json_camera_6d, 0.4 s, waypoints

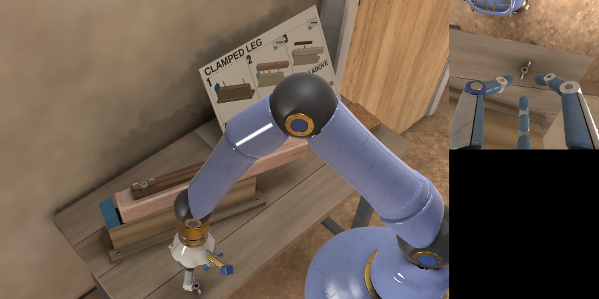R -70 268 1192, -5 64 77, -93 25 -26, 44, tips 0 -30 146, 26 15 147, -26 15 147. Base. Camera 1153, -1 -65 -76
{"arm": {"position": [-0.070, 0.268, 1.192], "rotation": [0.355, 0.730, -0.584, -0.934, 0.245, -0.260], "gripper": 0.044, "thumb": [0.000, -0.030, 0.146], "index": [0.026, 0.015, 0.147], "middle": [-0.026, 0.015, 0.147]}, "base": [0.000, 0.000, 0.000]}

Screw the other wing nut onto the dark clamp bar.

{"arm": {"position": [-0.067, 0.312, 1.231], "rotation": [0.472, 0.662, -0.582, -0.881, 0.364, -0.301], "gripper": 0.043, "thumb": [0.000, -0.029, 0.147], "index": [0.025, 0.014, 0.147], "middle": [-0.026, 0.015, 0.147]}, "base": [0.000, 0.000, 0.000]}
